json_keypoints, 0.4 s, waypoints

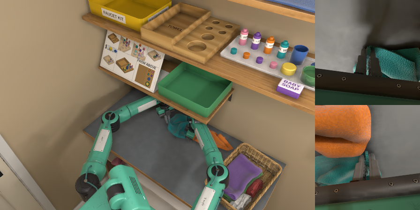R 739 127 16, 6 27 -96, -96 -23 -12, 7. L 769 311 17, -4 -22 -97, 88 -47 7, 5. Base. Camera -167 -389 1362, 54 45 -71, 61 -79 -4
{"right": {"points": [732.1, 93.8, 131.4, 752.0, 129.9, 17.9, 725.7, 123.5, 14.5]}, "left": {"points": [774.5, 337.9, 133.5, 780.4, 305.3, 17.4, 758.2, 317.2, 15.7]}, "base": [0.0, 0.0, 0.000]}

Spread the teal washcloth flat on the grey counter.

{"right": {"points": [708.0, 93.5, 138.1, 734.0, 123.8, 24.3, 709.9, 121.7, 20.9]}, "left": {"points": [741.9, 344.7, 141.5, 756.7, 312.1, 26.6, 737.4, 318.2, 24.1]}, "base": [0.0, -0.1, 0.000]}
